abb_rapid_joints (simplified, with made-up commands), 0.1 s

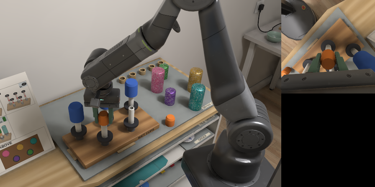R joints -62 35 97 0 48 82, 323 361 152, 0 0 -100, 34 94 0, 36. Torso joints 532. Base. Camera -401 497 839, 74 -27 -62, -32 -95 3
MoveAbsJ [-62.2,35.1,96.7,0.0,48.4,82.2], v10, fine, tool0;
g_MoveTo 36.2;
Set_torso [531.9];
Set_base [0.0,0.0,0.0];

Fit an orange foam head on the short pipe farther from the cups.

MoveAbsJ [-62.2,37.3,97.5,0.1,45.3,82.2], v150, fine, tool0;
g_MoveTo 36.1;
Set_base [0.1,-0.2,0.0];
